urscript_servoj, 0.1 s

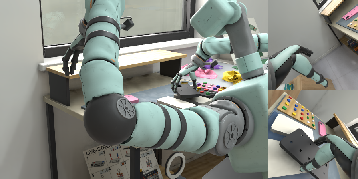R joints 114 106 -88 118 129 -56 0, 535 -294 65, 0 0 -100, 69 73 0, 73, tips 13 -3 105, 18 83 106, 3 84 105. L joints 22 106 53 113 146 -124 83, 443 353 268, 0 0 -100, -100 0 0, 81, tips 13 10 103, 18 -89 104, 3 -90 105. Torso joints 65. Base. Camera -206 936 479, 61 -74 -28, -77 -64 0
servoj([1.9873, 1.8496, -1.5298, 2.0512, 2.2436, -0.9763, -0.0068]) # right
rq_move(23) # right
set_thumb([0.013, -0.003, 0.105]) # right
set_index([0.018, 0.083, 0.106]) # right
set_middle([0.003, 0.084, 0.105]) # right
servoj([0.3916, 1.8491, 0.9251, 1.9724, 2.5431, -2.1647, 1.4410]) # left
rq_move(0) # left
set_thumb([0.013, 0.010, 0.103]) # left
set_index([0.018, -0.089, 0.104]) # left
set_middle([0.003, -0.090, 0.105]) # left
set_torso([0.065])
set_base([0.000, 0.000, 0.0000])

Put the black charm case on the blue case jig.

servoj([1.9680, 1.8537, -1.5161, 2.0242, 2.4063, -1.0353, -0.2399]) # right
rq_move(69) # right
set_thumb([0.014, 0.014, 0.106]) # right
set_index([0.017, 0.071, 0.107]) # right
set_middle([0.003, 0.078, 0.106]) # right
